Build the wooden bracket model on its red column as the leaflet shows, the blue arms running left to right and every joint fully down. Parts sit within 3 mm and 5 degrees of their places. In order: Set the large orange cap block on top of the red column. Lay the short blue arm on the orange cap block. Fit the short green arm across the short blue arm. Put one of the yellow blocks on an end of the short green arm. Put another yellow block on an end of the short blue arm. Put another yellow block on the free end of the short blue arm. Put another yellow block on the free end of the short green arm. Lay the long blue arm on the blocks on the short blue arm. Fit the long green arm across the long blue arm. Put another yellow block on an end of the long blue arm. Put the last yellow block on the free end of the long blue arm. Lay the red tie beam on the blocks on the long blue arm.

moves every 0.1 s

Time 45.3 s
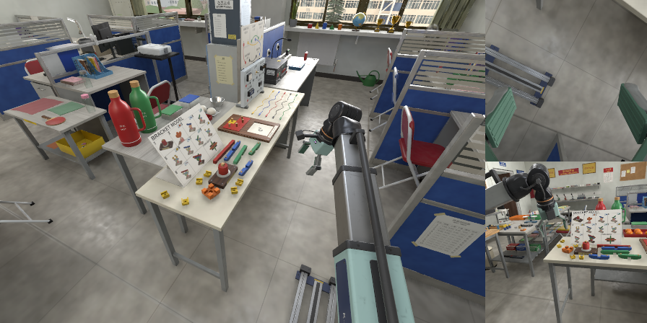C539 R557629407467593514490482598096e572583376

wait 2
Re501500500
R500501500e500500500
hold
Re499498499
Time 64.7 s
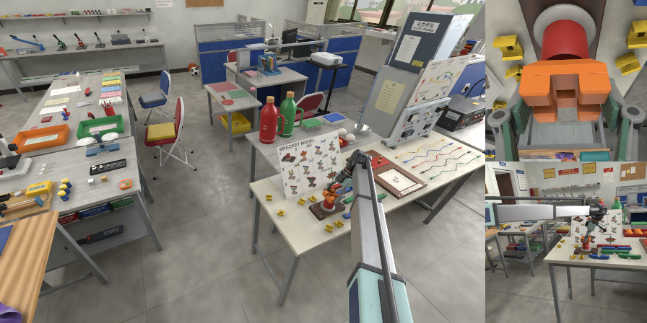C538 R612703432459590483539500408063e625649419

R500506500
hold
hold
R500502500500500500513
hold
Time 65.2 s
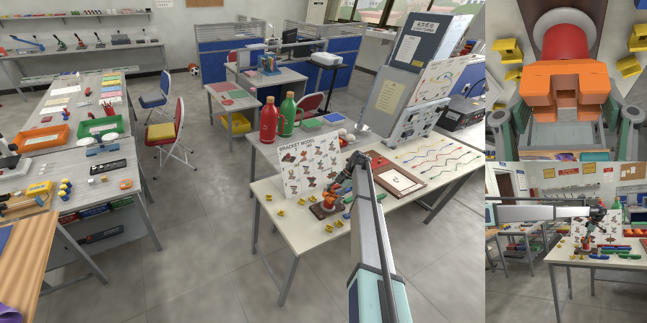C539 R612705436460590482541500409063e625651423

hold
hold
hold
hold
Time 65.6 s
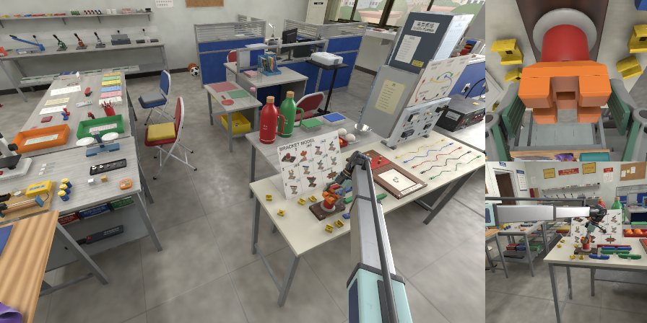C539 R612706436460590482541500409076e625652423

R500488500
R502476499501500498500
R508465497504500490500
R516462495508501481462
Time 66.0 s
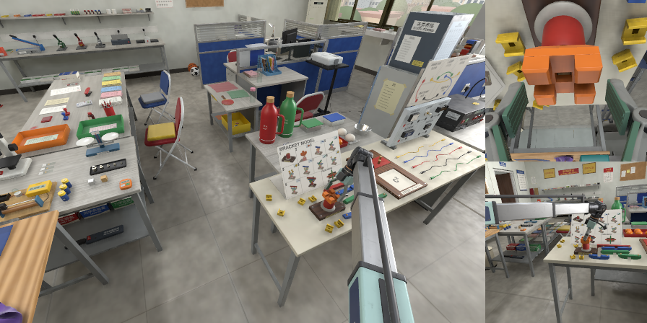C538 R613697432464592485539500408076e625645418

R523470493511501474500
R527481492514502469500
R529492491514502467500
R529499491515502466500
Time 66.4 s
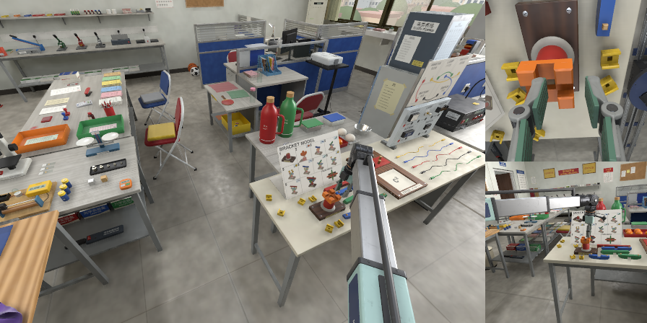C539 R621693433496600498539500408038e616635412

R530503491514501466500
R530507491514501466500
R530509491514501465500
R530512491514501465500
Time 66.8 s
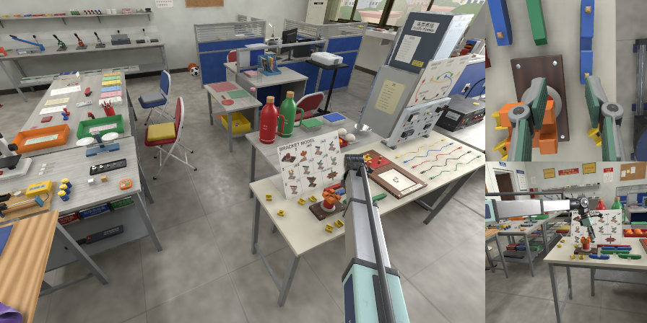C539 R631695430532594513537500407038e606638400

R529516491514501465500
R529520492514502466500
R526529492513501468500
R523537493511501471500
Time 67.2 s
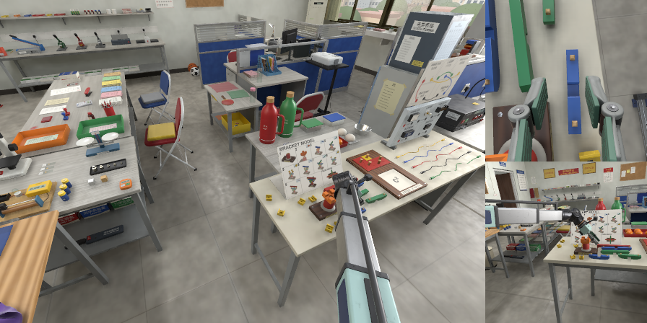C539 R640700427560576523535500406038e598653391

R515539495508500479500
R508536498505500487500
R503525499
hold
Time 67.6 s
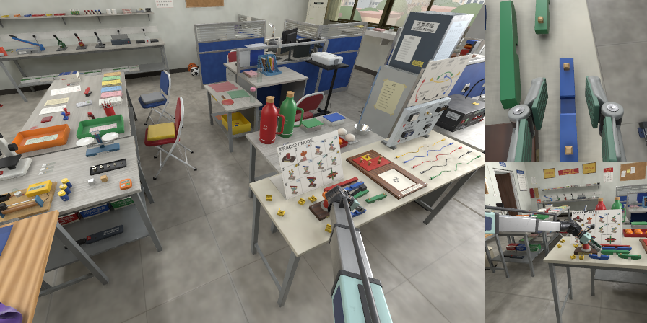C539 R643712426574562528535500406038e595669387

hold
hold
hold
R500507500
R500515501
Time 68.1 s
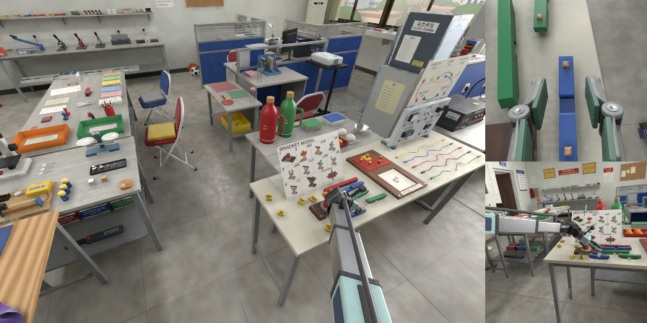C539 R643713426574562528535500406038e594671387

R500522501
R500526501
R500524500
R500520500
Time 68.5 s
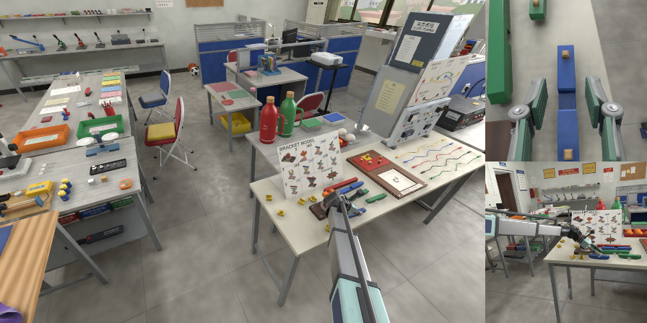C539 R643720426574562527535500406038e595678388

R500513500
hold
hold
R500501500500500500462
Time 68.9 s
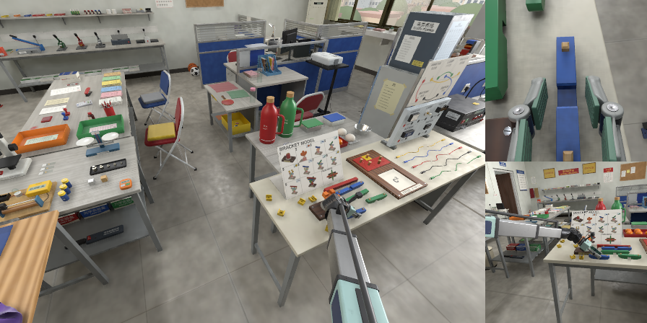C539 R643724426574561528535500406038e595681388

hold
hold
hold
hold
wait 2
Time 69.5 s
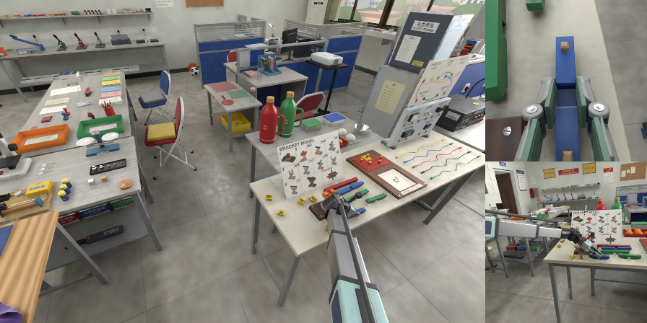C539 R643724426574561528535500406019e595681388

hold
hold
hold
R500491500
R500480500
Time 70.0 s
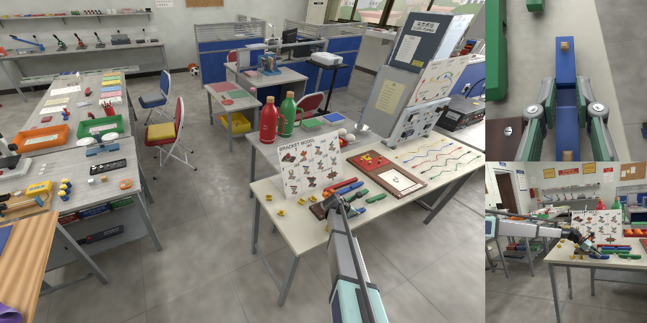C539 R643722426574561528535500406019e595680388

R499464500
R498451500
R494440502
R487435503
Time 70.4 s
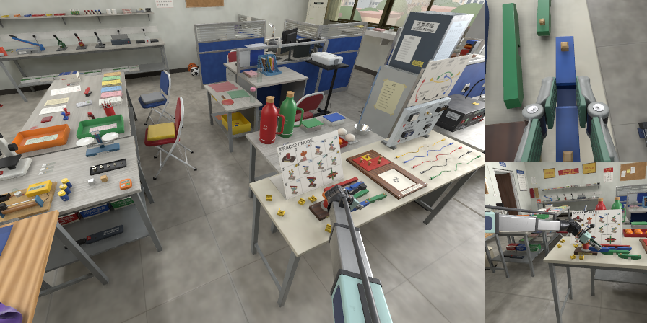C539 R642707426574562527535500406019e594668387

R475437507500499500500
R463444511500498500500
R450459516500496499500
R442474518500496499500
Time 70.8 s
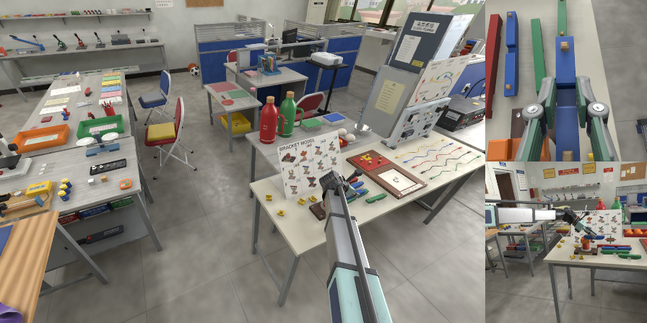C539 R630690430573562529537500407019e585652389

R440488519500496499500
R444497518500497500500
R459505513500497500500
R474510508
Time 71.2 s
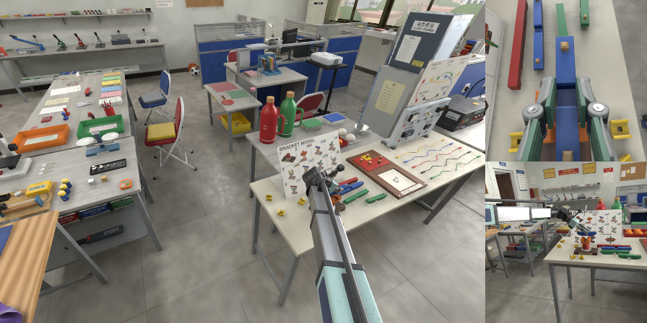C539 R614689435572561532541500409019e571650392

R487510504
hold
hold
hold
hold
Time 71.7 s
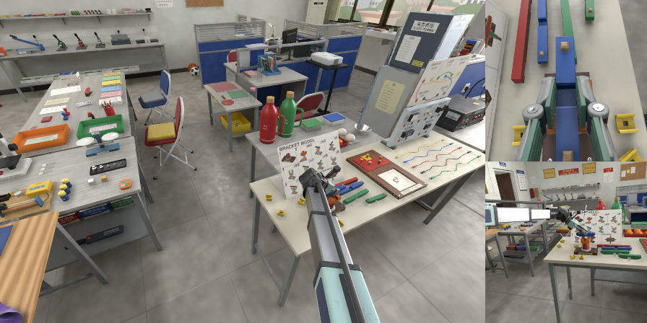C539 R612691436572561532541500409019e568653393

R499505500
R499509500501500500500
R499512500
R499513500
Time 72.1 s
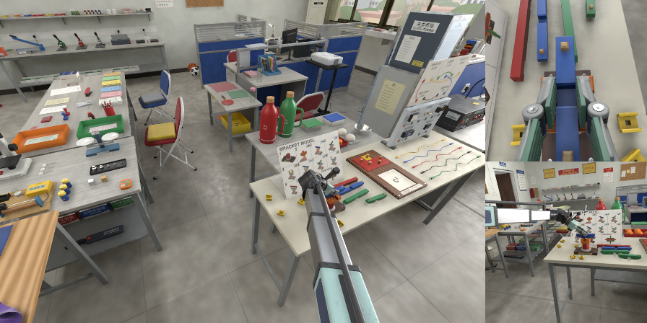C539 R612694436572561533541500409019e568655393

R500513500
R500513500
R500511500
hold
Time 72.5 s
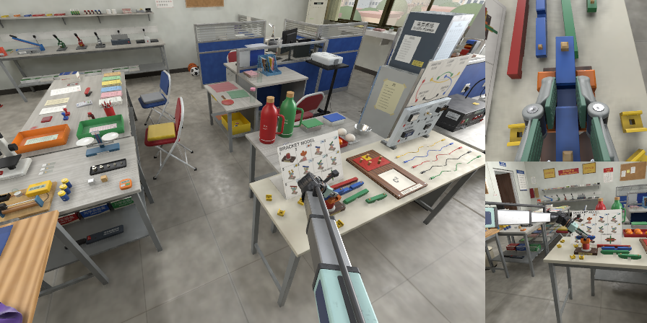C539 R612698436572561533541501409019e568658393

R500504499
hold
hold
R500500500
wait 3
R500500500500500500513
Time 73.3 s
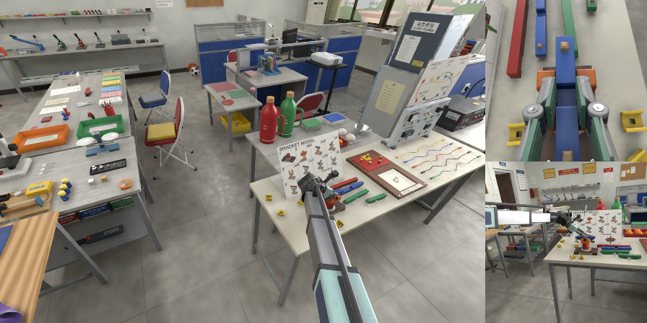C539 R612698436572561533541500409019e568659393

hold
hold
hold
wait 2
R501488500
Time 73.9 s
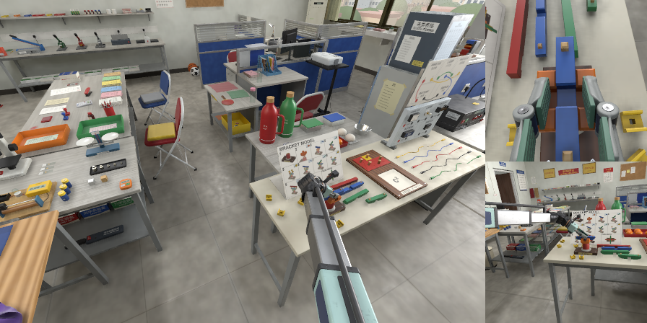C539 R612698436572561533541500409032e568659393

R505477501500500500496
R520468504500501500500
R537468507
R554481511500502500500
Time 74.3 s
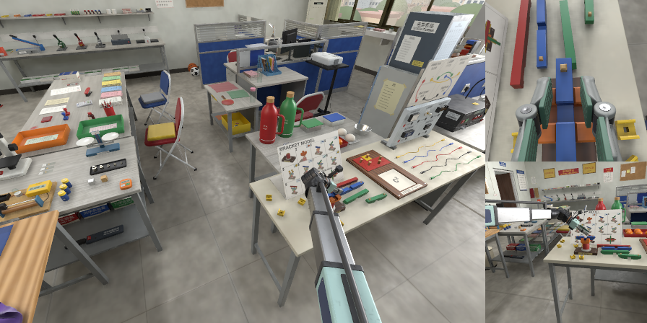C539 R616690437572561532541500409028e572652394

R564497513
R568511514500502500500
R569520514
R569524514500502500500
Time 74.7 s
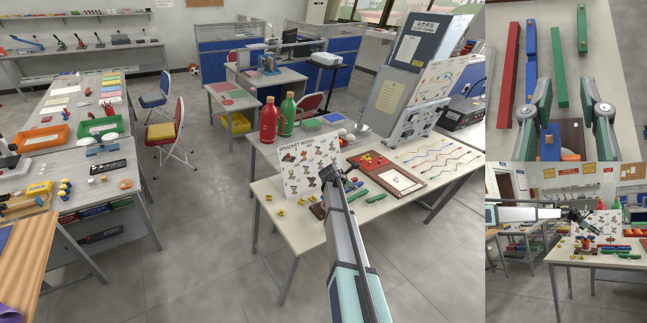C539 R637691441573561531539500408028e590652399

R569526514
R569527513
R568528513500501500500
R566528513500501500500
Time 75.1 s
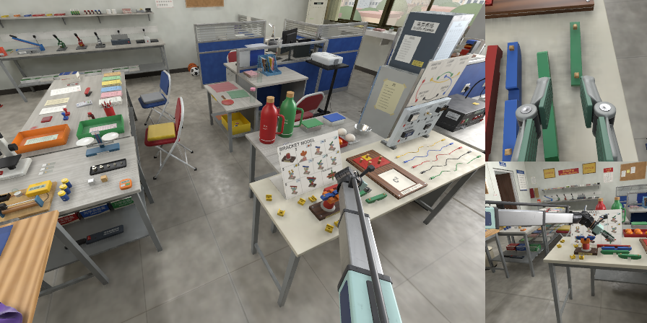C539 R659699445573561530538500407028e609660405

R561528512500502500500
R549528509
R534526507
R519518504
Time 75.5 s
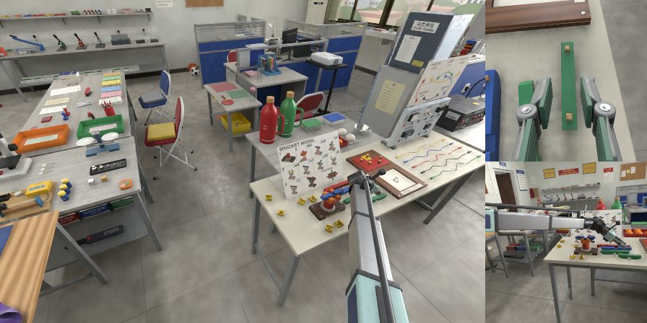C538 R677707444574562527534500406028e624667407

hold
hold
hold
hold
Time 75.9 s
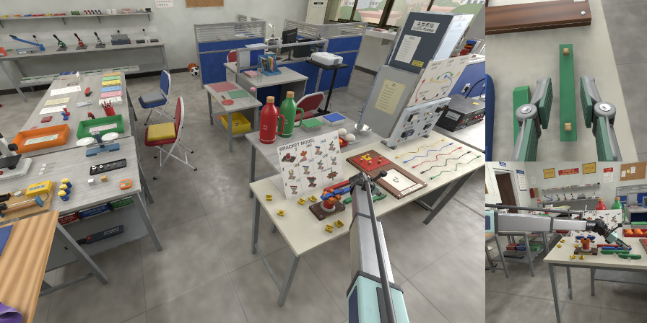C539 R678711449574561529536500407028e626670411

R501507500
R501515500499500500500
R501522500
R501525501
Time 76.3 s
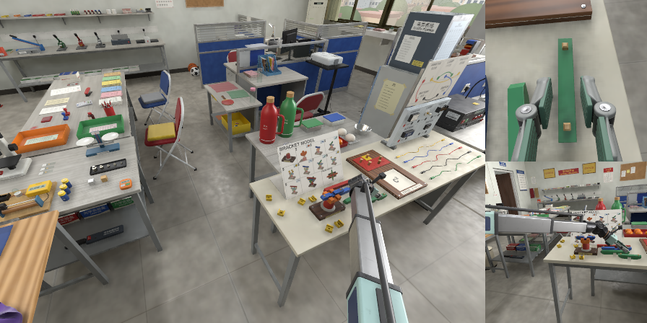C539 R678715449574562528536500407028e627674411

R500523501
R500520500
R500514500
hold
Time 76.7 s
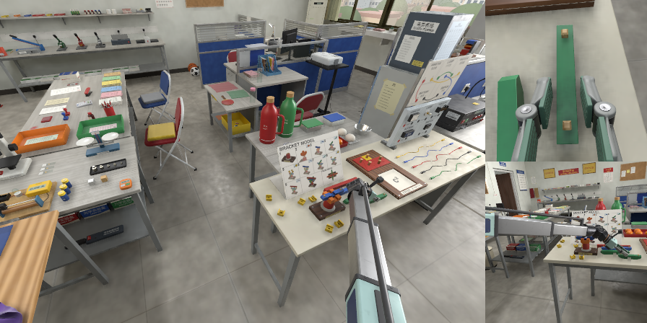C539 R678721449574562528536500407028e627680411

hold
R500500500500500500472
R500500500
hold
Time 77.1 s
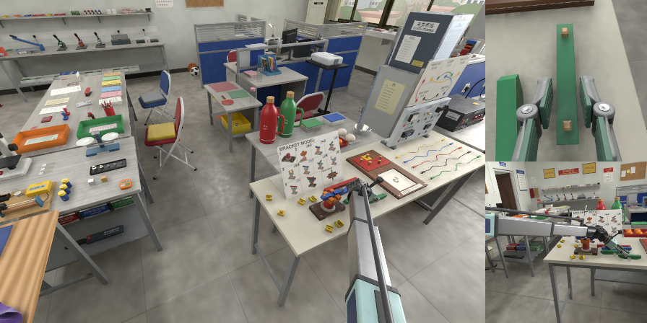C539 R678722449574562528536500407021e627680411

hold
hold
hold
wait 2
R500491500
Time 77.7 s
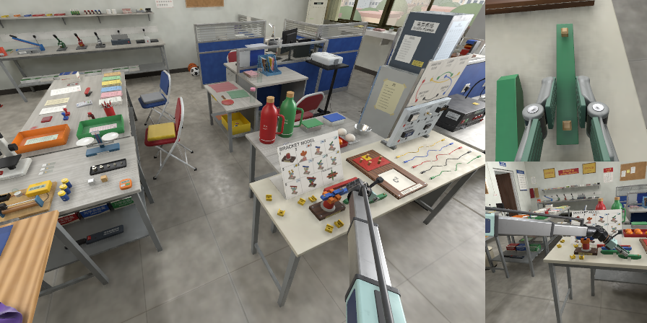C539 R678722449574562528536500407019e627680411

R499481500501499499500
R493468500504494495500
R487461500509487490500
R478458501513480486500
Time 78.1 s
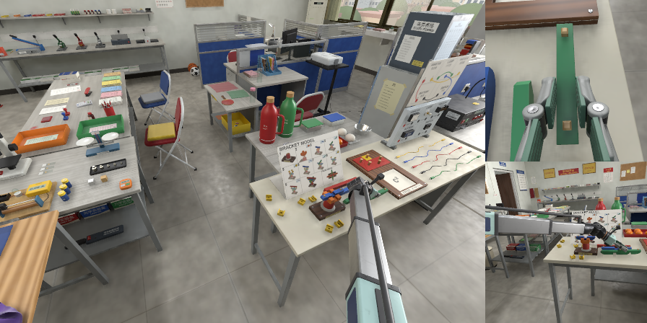C538 R677711445575555535541502409019e625674405

R472458501515474484500
R465461501515470485500
R460464500513467486500
R455467498511465488500
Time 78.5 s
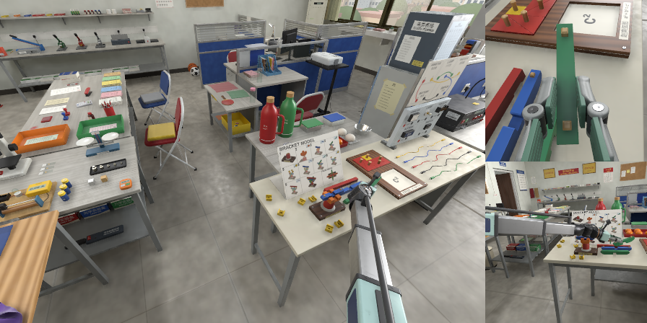C539 R666699450565536567570505429019e619673392

R452469496509463489500
R450472493505463492500
R449476491502463494500
R447478488498463496500
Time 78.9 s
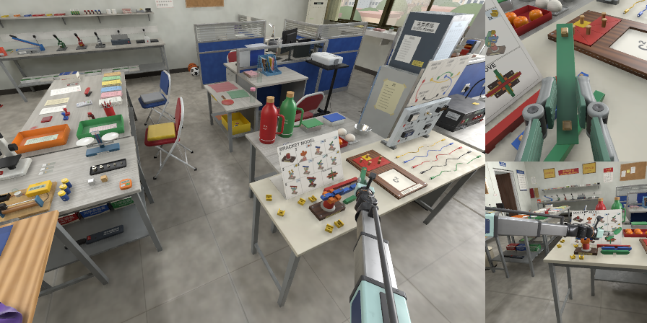C539 R650691448537526589592501462019e618670377

R446480485495463497500
R445483481491463497500
R445486478487463497500
R448489475483465498500
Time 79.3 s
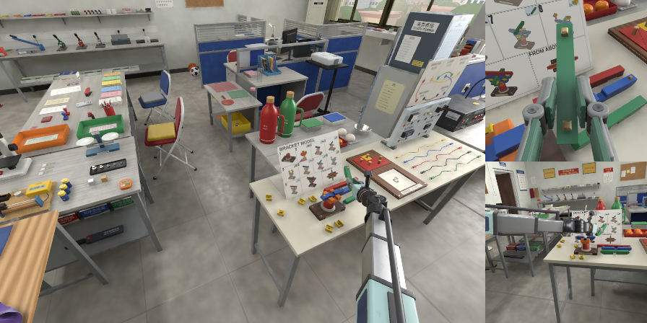C539 R632685442500534594600496501019e620662368

R450493472480467498500
R455497471478470498500
R462501471478474498500
R472506476482481498500
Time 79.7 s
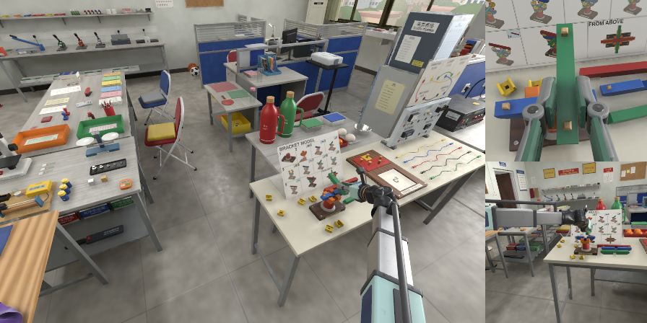C539 R618684433473555579594498533019e621650366

R482511484487488499500
R490510492493493499500
hold
hold
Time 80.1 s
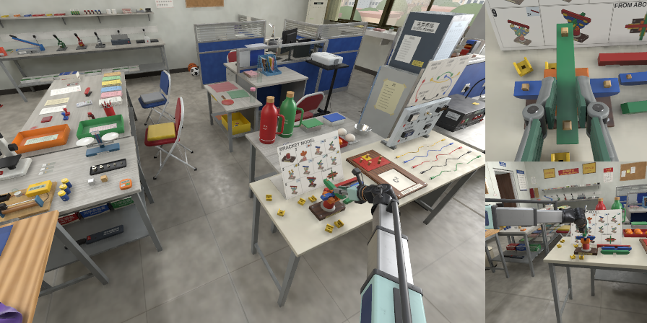C539 R615687430468561572591500541019e621649367

hold
hold
R500504500499500500500
R500508499
R500511499
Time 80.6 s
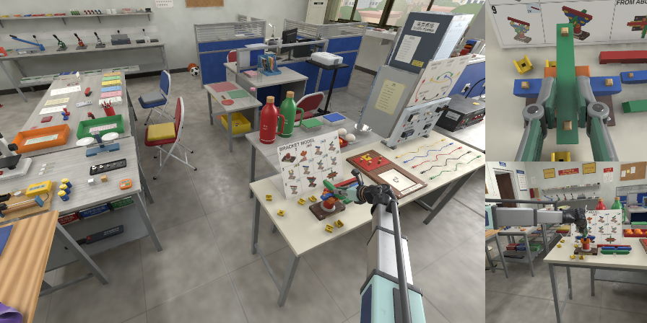C539 R615688430467562571591500541019e621649368

R500512500
R500511500
R500511500
R500511500
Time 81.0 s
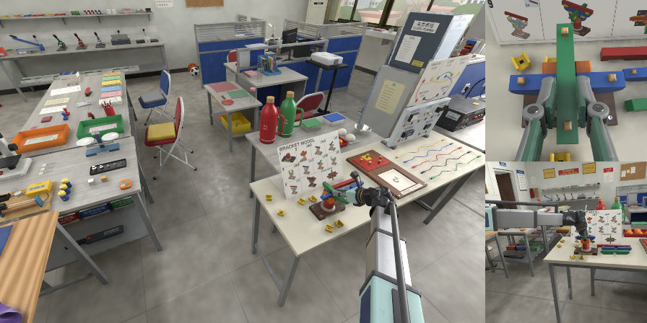C539 R615692430467562571591500541019e621652368

R500511500
R500510500
R500510500
R500508500
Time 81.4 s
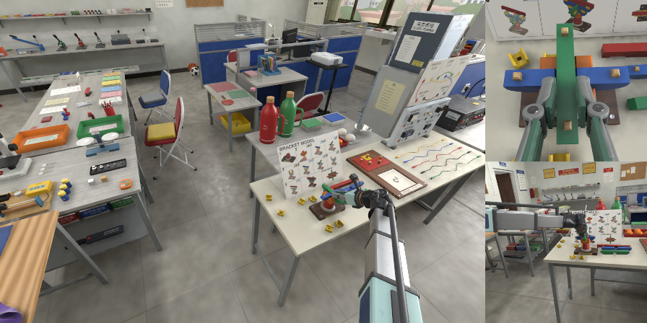C539 R615695430467562571591500541019e621655368

R500506500
hold
hold
hold
hold
